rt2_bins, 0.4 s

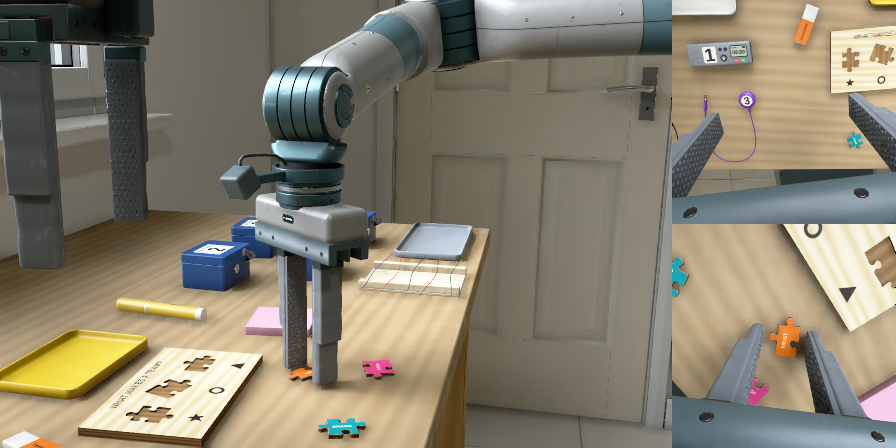R 600 -111 15, 0 0 -100, 68 -73 0, 42. L 711 130 206, 0 0 -100, 0 -100 0, 128. Camera 490 615 314, 11 -97 -21, -99 -12 0

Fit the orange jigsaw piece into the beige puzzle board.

0 128 128 123 128 128 128 172 128 128 128 128 128 128 0
